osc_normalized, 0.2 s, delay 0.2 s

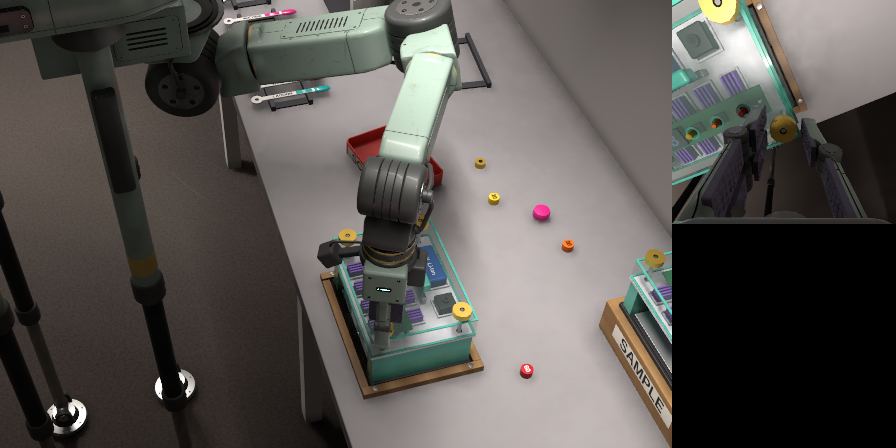R 391 -462 125, 0 0 -100, -43 -91 0, 33. Base. Camera 110 -1181 1135, 20 66 -73, 96 -28 0

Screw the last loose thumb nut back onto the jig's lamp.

[0.000, 0.002, 0.002, 0.001, -0.001, 0.653, 0.44, 0.000, 0.000, 0.000]
